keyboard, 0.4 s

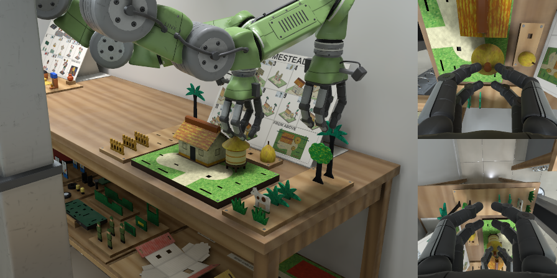R 249 348 1021, 0 100 0, -73 0 -68, 13, tips 19 -14 147, 18 15 147, -18 15 147, -18 -15 146. L 84 422 1159, 0 100 0, 72 0 69, 22, tips 19 20 147, 18 -18 147, -18 -15 146, -18 15 146. Base. Camera 535, 0 35 93, 100 0 0

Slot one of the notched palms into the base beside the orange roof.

R> x1 L> r9 w1 thumb 0 -1 0 middle 0 -1 0 ring 0 1 0
